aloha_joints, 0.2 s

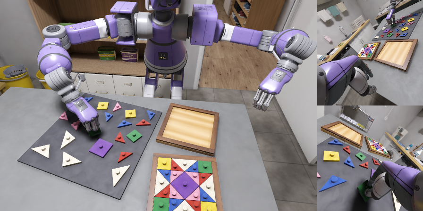R joints 119 62 -94 94 108 -51 -33, 550 -227 44, 0 0 -100, 53 85 0, 3, tips 15 32 124, 16 57 126, 6 44 72, -10 40 63. L joints 31 82 20 102 104 -78 -29, 446 404 150, 0 0 -100, -76 65 0, 25, tips 15 -27 124, 21 -67 125, 4 -67 125, -12 -67 122. Torso joints 366. Base. Camera 1040 86 638, -74 -8 -67, -11 99 1
[0.544, 1.427, 0.343, 1.788, 1.814, -1.368, -0.502, 0.26, 0.015, -0.027, 0.124, 0.021, -0.067, 0.125, 0.004, -0.067, 0.125, -0.012, -0.067, 0.122, 2.070, 1.077, -1.638, 1.643, 1.884, -0.898, -0.579, 0.03, 0.015, 0.032, 0.124, 0.016, 0.057, 0.126, 0.006, 0.044, 0.072, -0.010, 0.040, 0.063, 0.366, 0.000, 0.000, 0.000]

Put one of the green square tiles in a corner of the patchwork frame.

[0.544, 1.427, 0.342, 1.788, 1.815, -1.367, -0.503, 0.26, 0.015, -0.027, 0.124, 0.021, -0.067, 0.125, 0.004, -0.066, 0.125, -0.012, -0.067, 0.122, 2.121, 1.070, -1.645, 1.720, 1.794, -0.891, -0.379, 0.00, 0.015, 0.038, 0.123, 0.016, 0.052, 0.124, 0.006, 0.044, 0.069, -0.010, 0.040, 0.061, 0.366, 0.000, 0.000, 0.000]
